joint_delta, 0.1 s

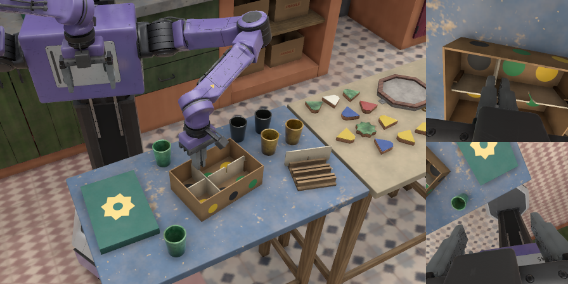R joints 148 9 73 90 113 107 -143, 355 49 346, 0 0 -100, 0 -100 0, 94. L joints 131 71 46 120 -52 -96 -78, 432 307 97, 0 0 -100, -50 87 0, 7. Torso joints 741. Base. Camera 1323 226 1010, -72 10 -68, 14 99 -1

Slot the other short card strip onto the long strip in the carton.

R500498500499500500500500 L553560483491529428547514 B500500500
